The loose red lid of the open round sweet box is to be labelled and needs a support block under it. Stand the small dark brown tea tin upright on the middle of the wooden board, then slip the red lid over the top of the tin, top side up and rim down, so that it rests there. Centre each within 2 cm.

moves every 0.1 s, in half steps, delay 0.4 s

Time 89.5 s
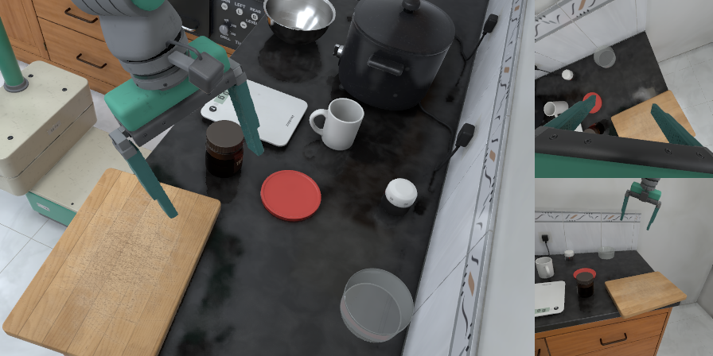C552 R492625343532595496425522438128e499562438

hold
R500506512
R498518530498500501500
R499530550494502502500
R498540568493502500500
R497548580492502503500
R495552584492502503500
R496550586491502504500
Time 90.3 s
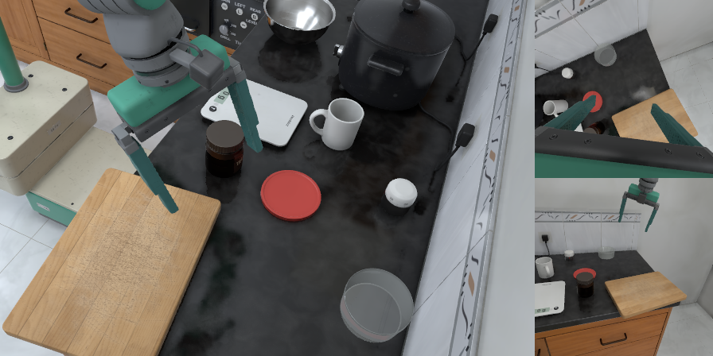C552 R492628349532595494425521438128e503563444

R495550584491502504500
R496550586491502504500
R496552586491502501500
R496552586491502501500
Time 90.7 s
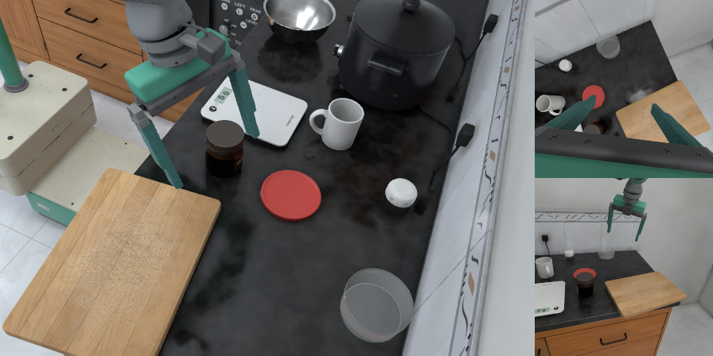C552 R491639367531594486423516438128e514567462

R497550583491504504500
R498550585491504504500
R496552586491502504500
R495550584492502503500
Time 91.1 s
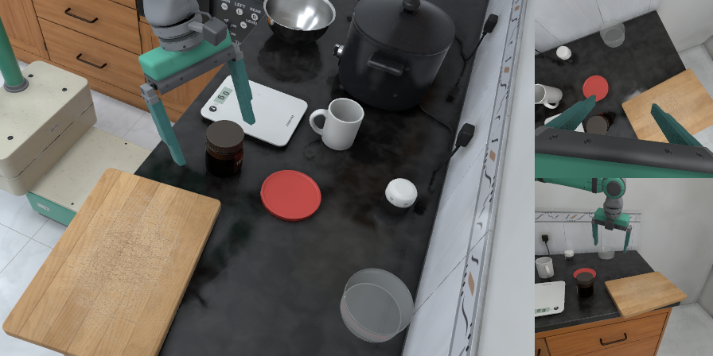C552 R490650385529593478422510438128e521573482

R496550586492502503500
R496546579492502503500
R496540567494502502500
R498528549
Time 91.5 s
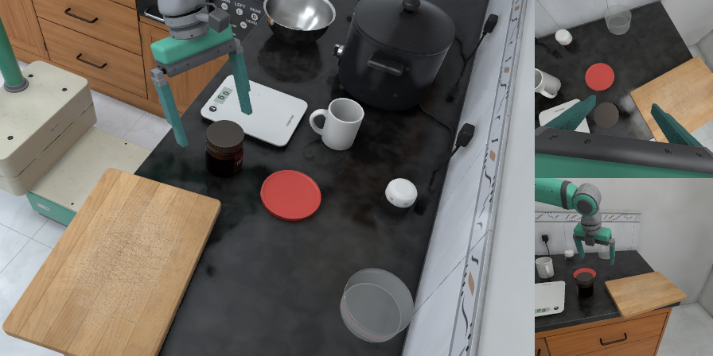C552 R489661404527592471421504439128e523582504

R500518529
R501508513
R502504506
hold
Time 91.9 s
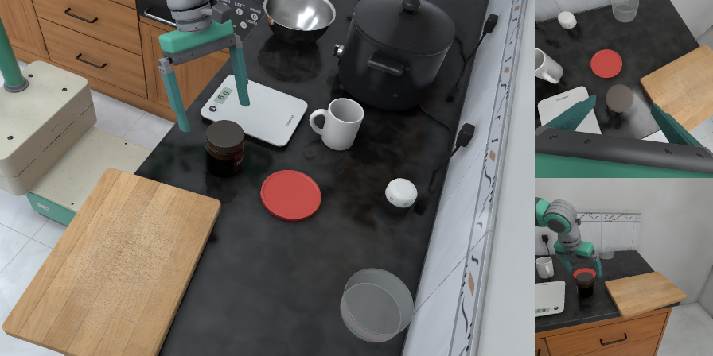C552 R488670418525591466420500440128e522590523

R500500500
hold
hold
R505518492
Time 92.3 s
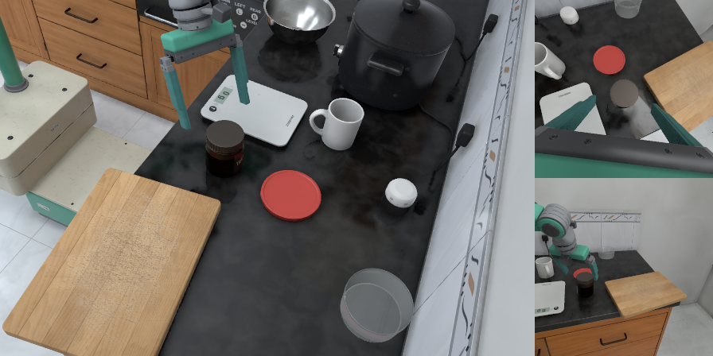C552 R489671420525591466420500440128e521591525

R512540485
R518562476
R520574473
R520574473
R518562476e499542484
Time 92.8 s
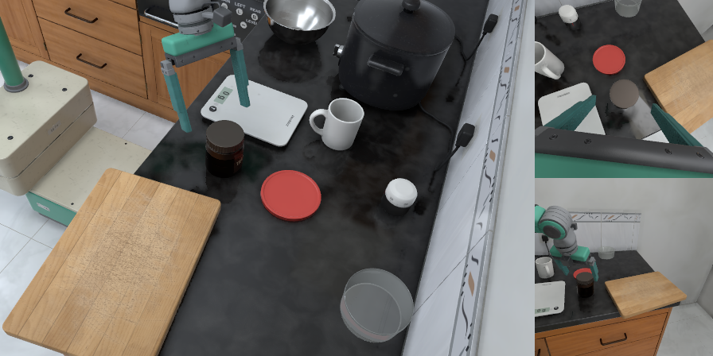C552 R490675419525591467420500440128e522594524

R512546482e499528487
R509534487e499522491
R506518494e499512498
Re498504501
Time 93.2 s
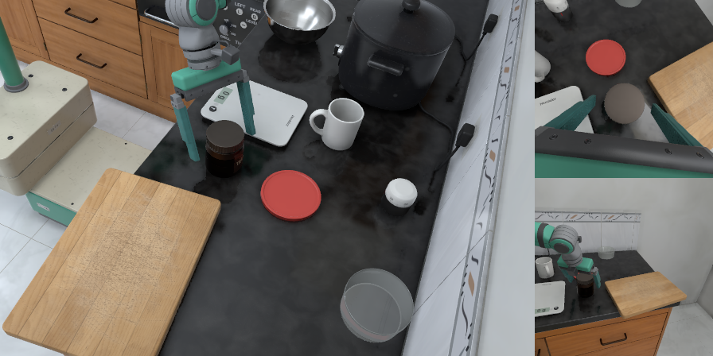C552 R494690413525591467420500440128e522605520

hold
hold
R502500499500500500460
R502500499500500500460
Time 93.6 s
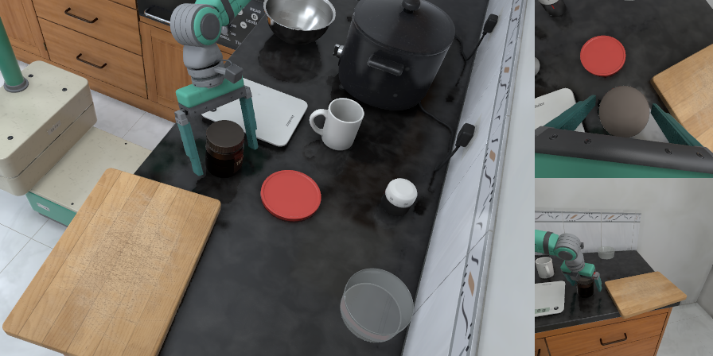C552 R495695411525591467420500440128e522608518

R500500500500500500460
R500500500500500500460
R500500500500500500460
R500500500500500500490
R500496500500500500490
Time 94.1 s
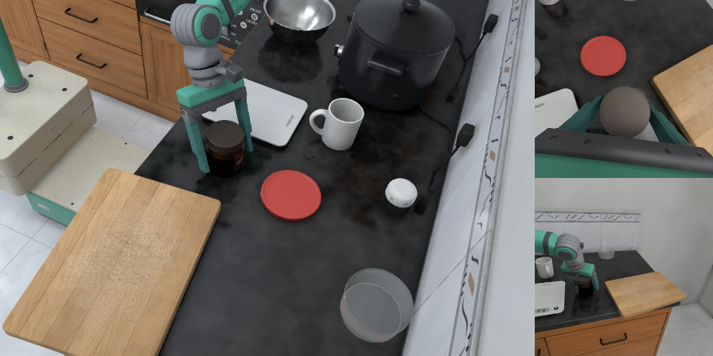C552 R495695411525591466420500440088e522608518

R500476500500500500490
R500454500
R500446500
R500452500e503462501
R500470500e502474499
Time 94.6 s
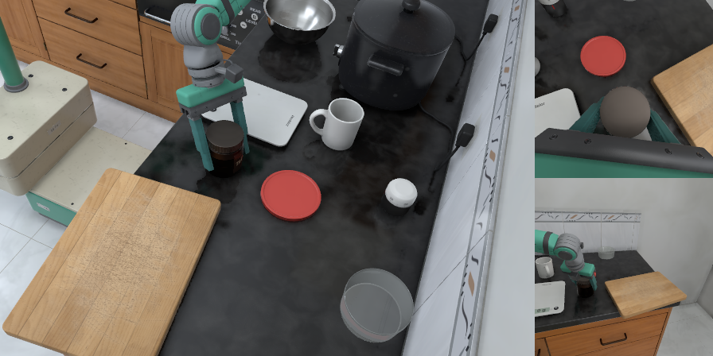C552 R495694411525591466420500440079e522607519

Re500492500
hold
hold
R488496482
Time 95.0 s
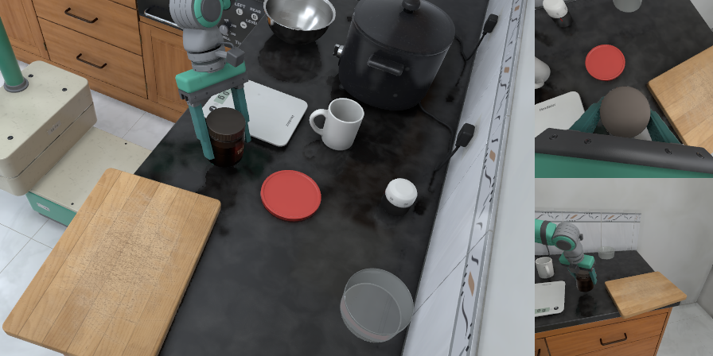C552 R496684411525591466420500440079e522600519

R472492461500502500500
R458490439500504500500e507502419
R449488426500508500500e506500403
R443490415500510500500e500504393
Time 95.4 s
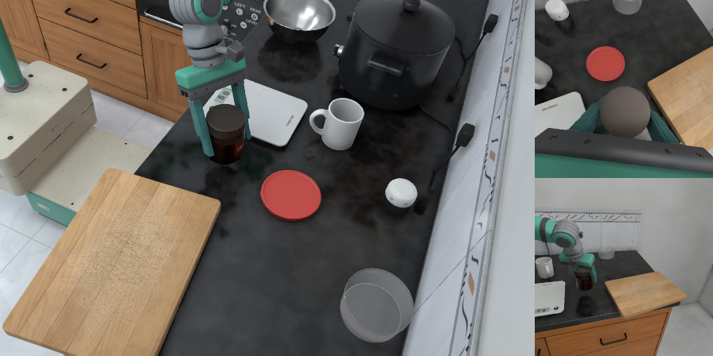C552 R495684411525591466420500440079e523600517

R442494414497512499500e494506395
R441496412497512499500
R441496412498514501500
R439498413500514500500
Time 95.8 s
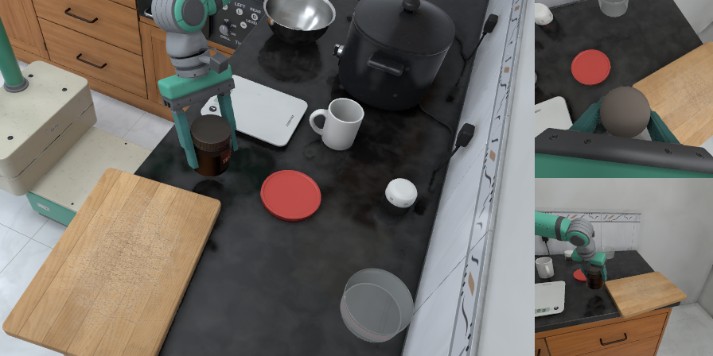C552 R486682397524591466417500444079e524601497

R440498415500512500500
R440498415498510501500
R442500414498510501500e466502410
R443506415
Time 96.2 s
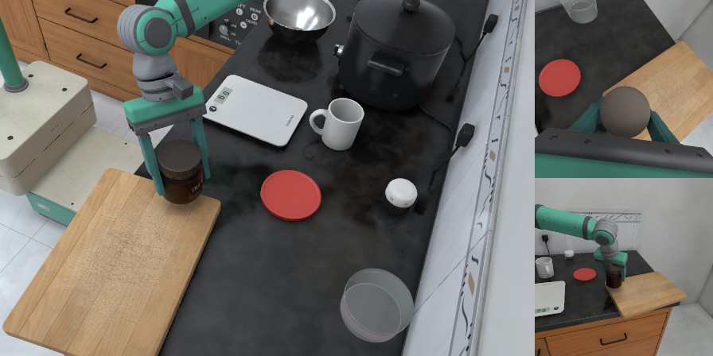C552 R473681378520591463412500452079e520603474

R447512422499504498500
R462524446
R479534468
R493534485
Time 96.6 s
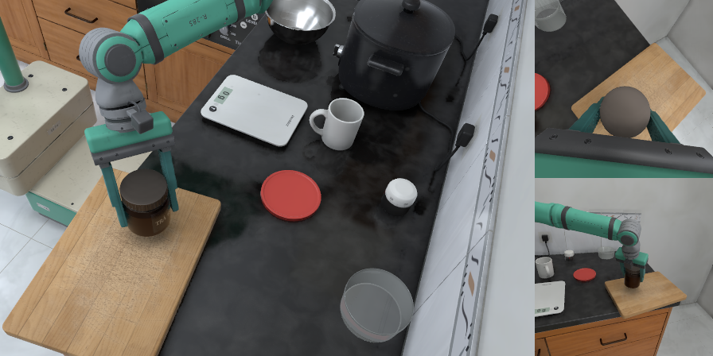C552 R460681359517591462409500459079e512604453

R498526497
hold
R499502503
hold
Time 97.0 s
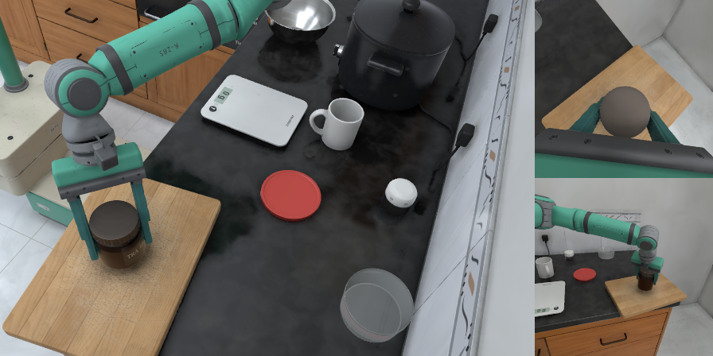C552 R453687348518591461409500460079e507609445

hold
R500504500501500502540
R500504500501500502540
R500502500500500500540
R501498502500500500511
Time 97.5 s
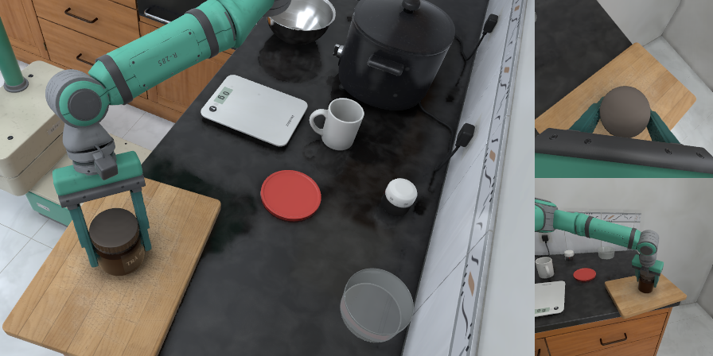C552 R453690348518590461409500460079e507610445

hold
R500500500
R497490507
R491472520
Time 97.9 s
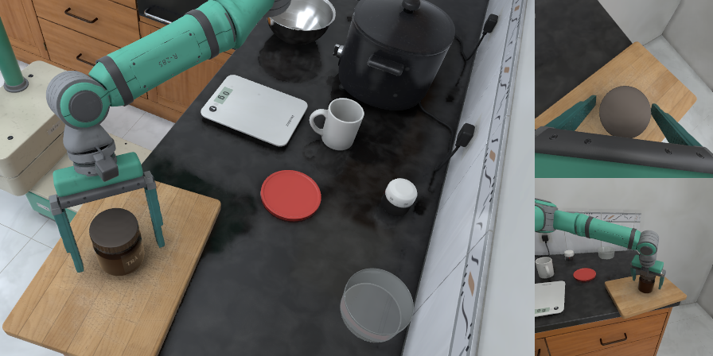C552 R453690348517591462409500460128e507610445

R486450533
R480432546
R484422556500500500500e519450521
R494420561500498500500e522446531
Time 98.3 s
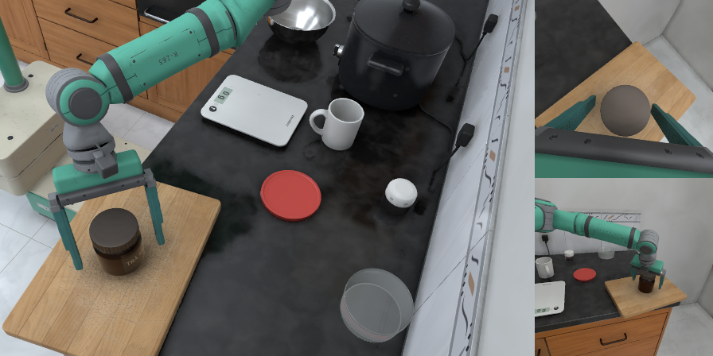C552 R452687350517591461409500460128e508608446

R523434561500496500500
R559462557500494500500
R588486548500492500500
R599500539500492500500
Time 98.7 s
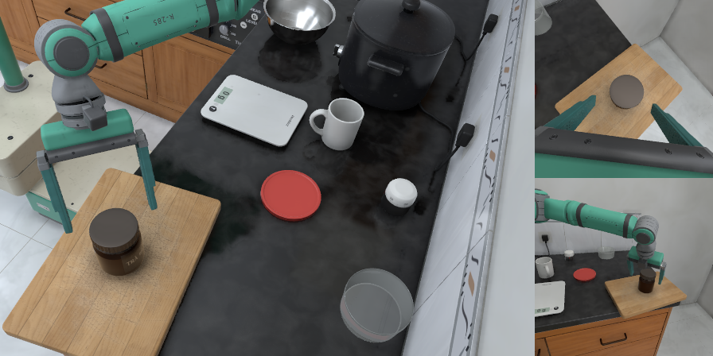C552 R449671362517590461409500459128e511599451

R601506535502492499500
R603508534500492500500
R604508535499490498500
R604508535499490498500
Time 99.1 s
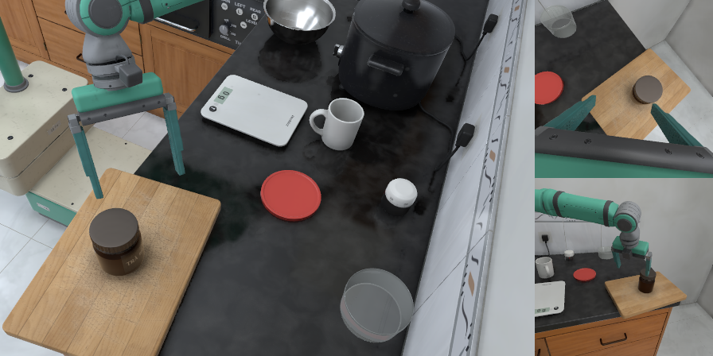C552 R465667372519590461411499455128e519596469

R601508535499490498500
R601508535500490500500e506494575
R600516533500490500500
R600526533499490498500
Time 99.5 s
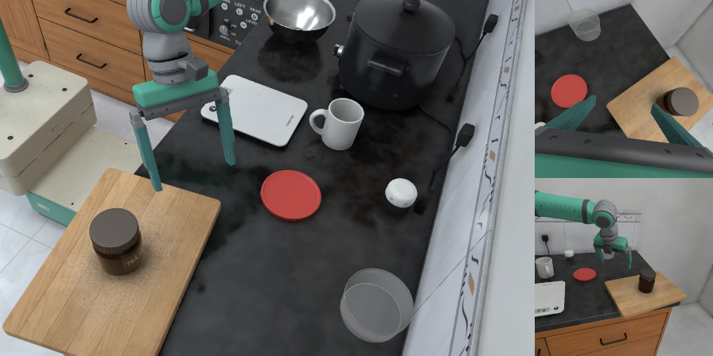C552 R487668380522590462414500449128e523596488

R594538532499492498500
R589548531499492498500
R578552526499494498500
R567548523499496498500
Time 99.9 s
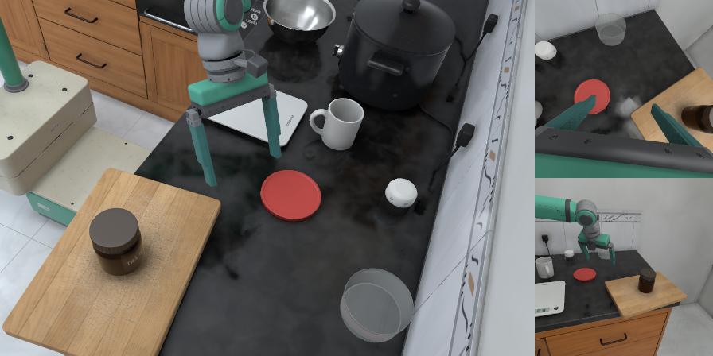C552 R509672387525590464418500443128e524597504

R550536518
R531522511
R517512504
R508506502
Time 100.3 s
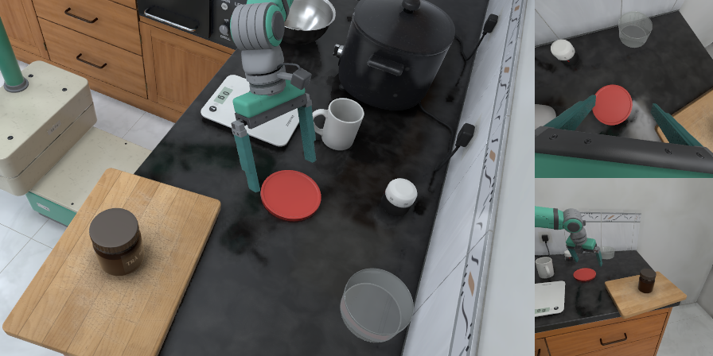C552 R527683393527589464420500439128e523603513

R503502501
hold
R501500502
hold
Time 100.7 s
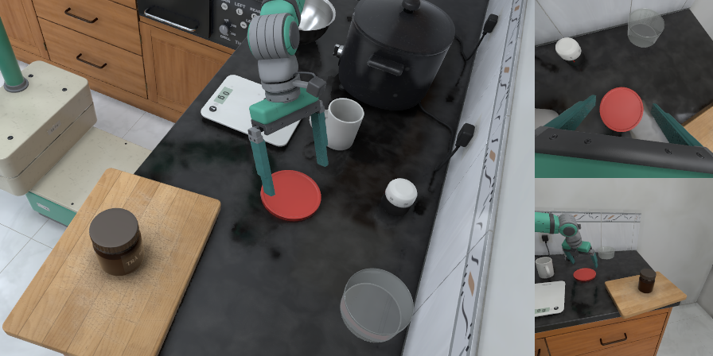C552 R531686395527589464421500439128e523605515

R500500500
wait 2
R506514491
R512530482
R519542474e499520469
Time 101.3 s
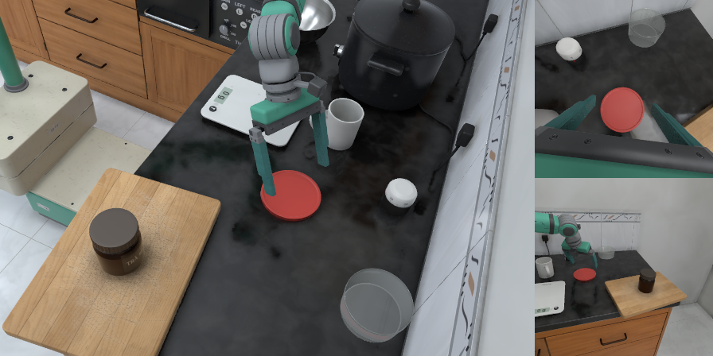C552 R531686395527589464421500439128e523605515

R521546470
R515542476
R507534488
R497522502
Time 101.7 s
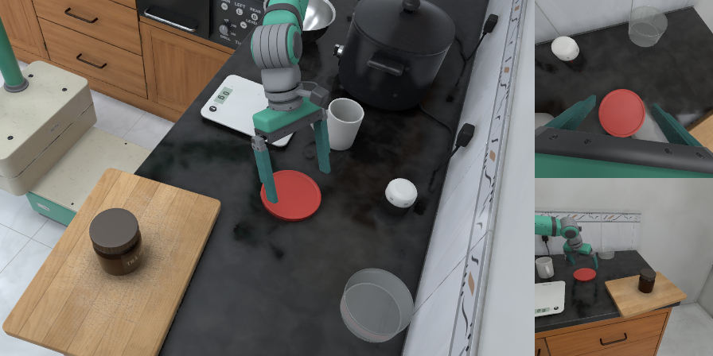C552 R534692391527589464421500439128e523608511

R492514510
R494506509
R498502504
hold
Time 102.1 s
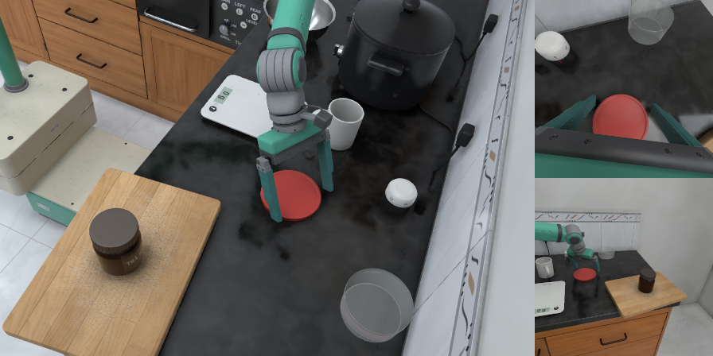C552 R536699388527589464421500439128e522613508

hold
R500500500500498500496
hold
R500500500500500500496
R500500500500502500496
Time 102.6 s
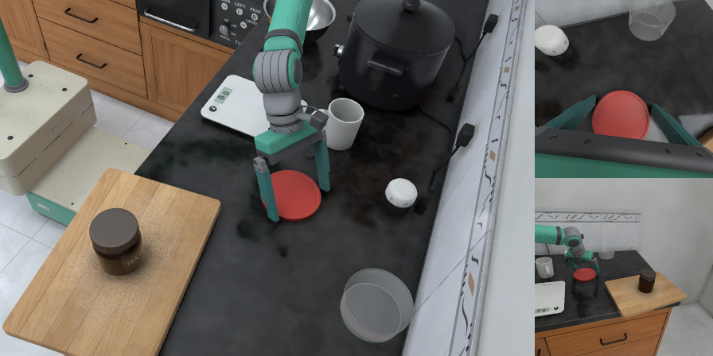C552 R535700390528589464421500439128e522614509

hold
R500500500500500500496
R500496500
R500476500
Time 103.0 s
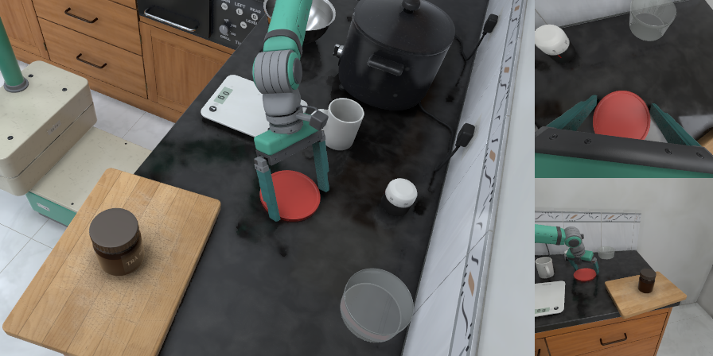C552 R535700390528589464421500439123e522614509

R500454500
R500448500
R500454500
R500472500
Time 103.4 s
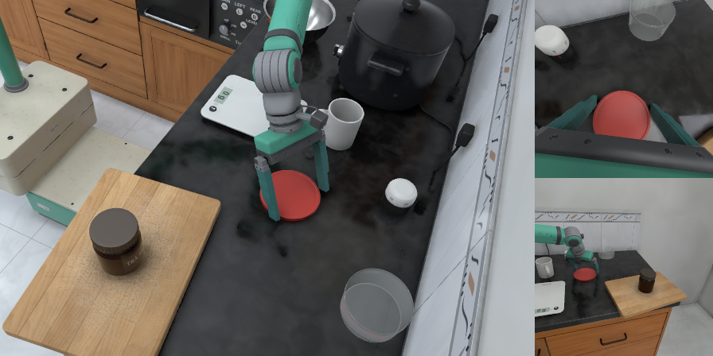C552 R535698390528589464421500439123e522613509

hold
hold
R481490489
R458480475500502500500
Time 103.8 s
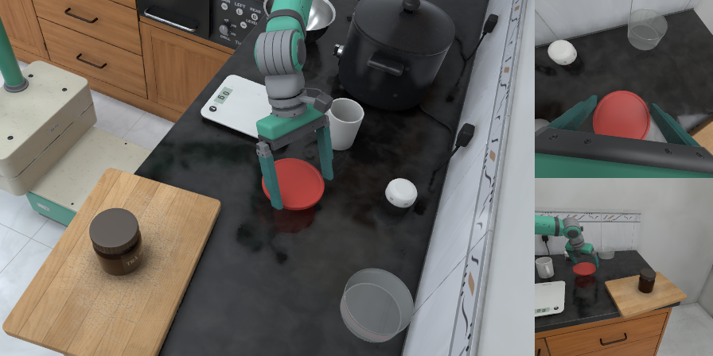C552 R535689390528589464421500439123e523607510

R435468461500506500500e505478456
R420462454500508500500
R413458449501508502500
R410458449501510502500
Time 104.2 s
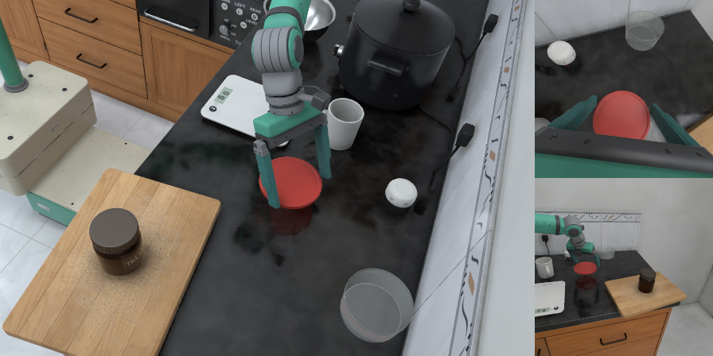C552 R530687387527589464420500439123e523606507

R407456448500512500500
R408458450500512500500
R410458449500512500500
R410458449500512500500
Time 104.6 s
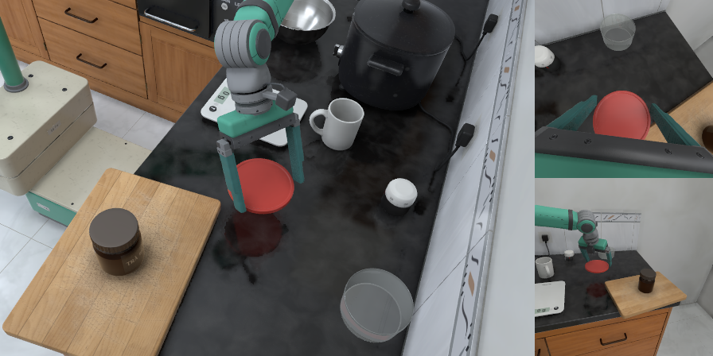C552 R512678377525589463417500445123e524601495

R407460448498512501500
R406466447501510502500
R405476445501510502500
R405484445500508500500e469486411
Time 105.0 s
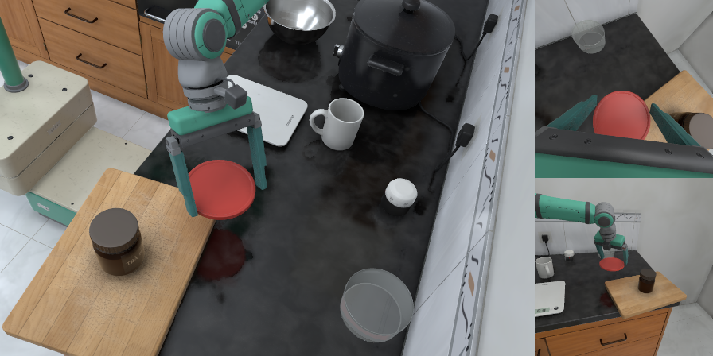C552 R492669366522589460412500452123e522597479

R405496445497506499500
R407506448
R429522460
R454534473
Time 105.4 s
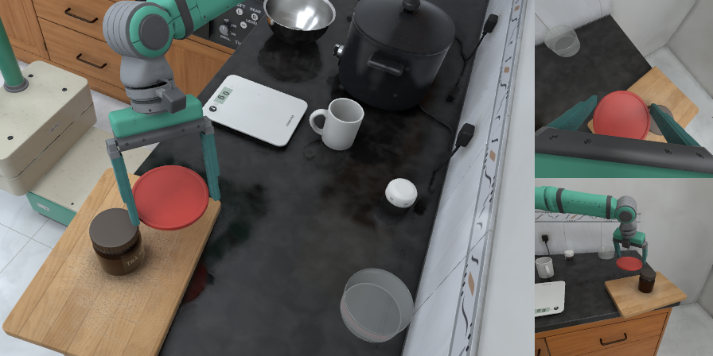C552 R472663354519589459409500458123e516594460

R477536486
R491528497
R500514500
hold
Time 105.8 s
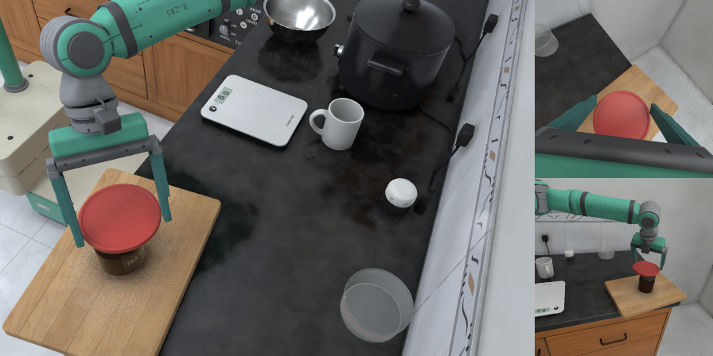C552 R456668345518589459409500459123e509597445

hold
R501502502500500500510
hold
hold
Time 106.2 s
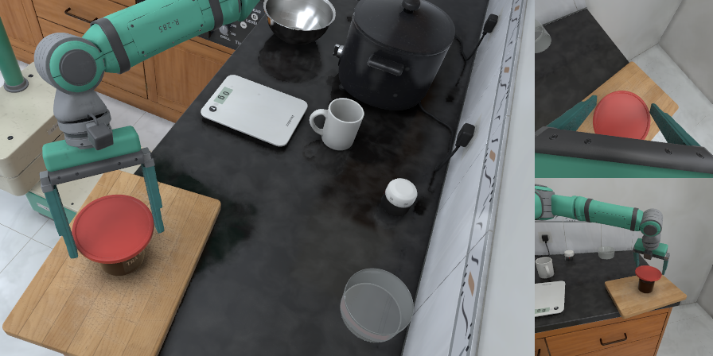C552 R455671344518589458409500460123e508599444

hold
R502490499
R502474499
R499454503
R497434509
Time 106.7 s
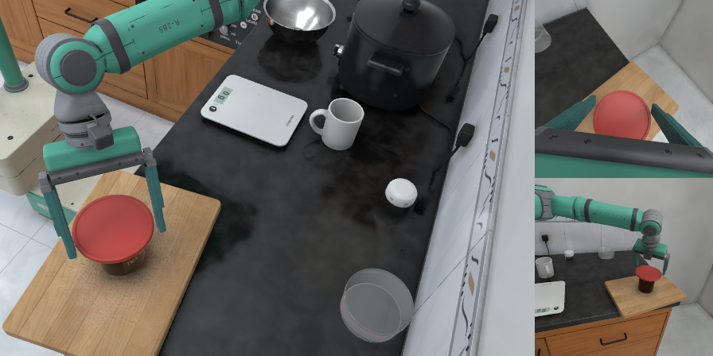C552 R455671345518589458409500460128e508599445

R490418521
R485410531
R484410539
R483414540503500501500
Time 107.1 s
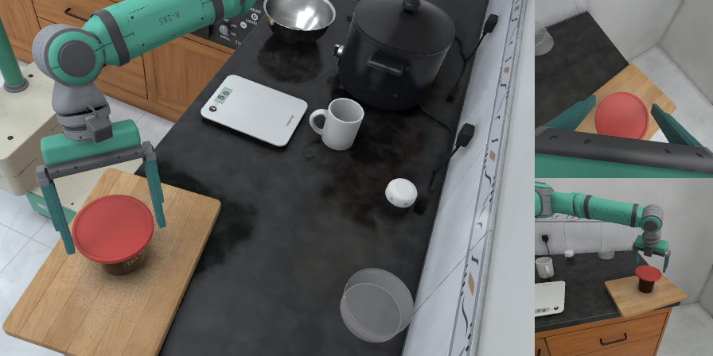C552 R455664345518589458409500460128e509594445

R484426534
R489444526
R495466515
R497486507
